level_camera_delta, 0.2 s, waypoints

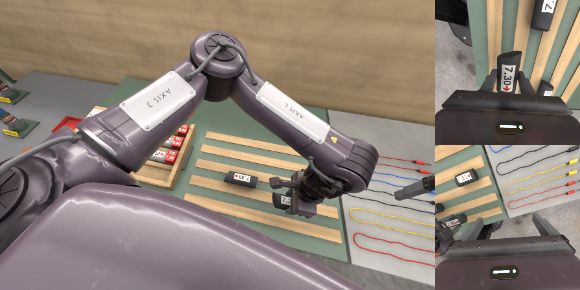R 483 395 89, 0 100 0, 90 0 -44, 110. L 228 549 137, 0 100 1, 24 -1 97, 47. Base. Head 26 57. Camera 652, 0 84 54, 100 0 0

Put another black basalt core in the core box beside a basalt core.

R500500500500500500500 L471489520500500500483 B500500500
